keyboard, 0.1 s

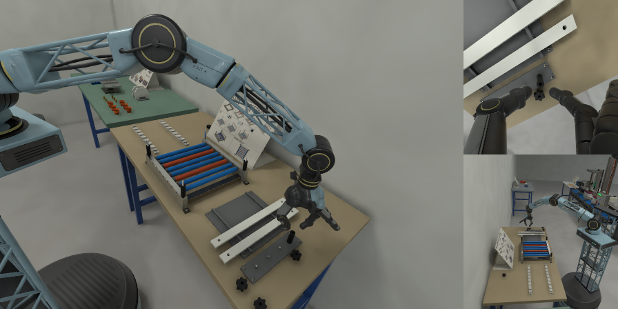R 275 570 501, 6 100 0, 99 -6 10, 32, tips 0 -29 176, 30 124 157, 0 27 178, -30 125 157. Base. Camera 1519, 6 53 84, 99 -10 0

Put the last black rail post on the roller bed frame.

> a1 f8
